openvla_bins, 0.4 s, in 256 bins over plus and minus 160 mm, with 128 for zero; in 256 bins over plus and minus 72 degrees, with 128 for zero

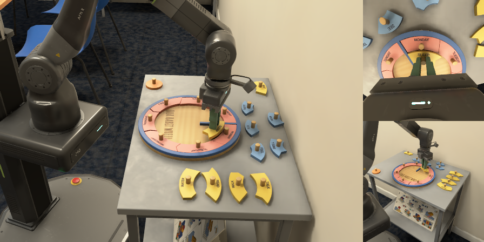R 93 5 1075, -2 81 58, -38 53 -76, 12. Camera 681, 2 -81 -59

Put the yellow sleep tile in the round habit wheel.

127 131 131 128 128 128 19
